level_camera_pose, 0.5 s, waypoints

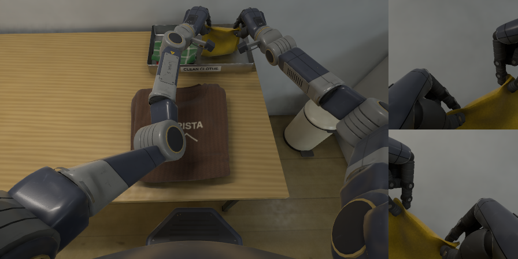R 158 434 687, -30 69 66, -16 -72 67, 1, tips 18 31 124, 17 49 125, 6 45 63, -11 43 56, -22 42 51. L 52 430 687, 38 69 62, -22 72 -66, 0, tips 18 -37 125, 16 -55 126, 7 -45 63, -11 -43 56, -22 -42 51. Base. Head 0 60. Camera 1367, 0 87 49, 100 0 0
R539608422470569566484428567001t500500500i500500500m500500500r500500500l500500500 L513607422538569562478572434000t500500500i500500500m500500500r500500500l500500500 B500500500 E500500

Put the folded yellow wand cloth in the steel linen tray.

R540613417470573562483432572000t499514495i503481491m500500501l501500500 L513612417543573553476566429000t499482493i503521492m500501501
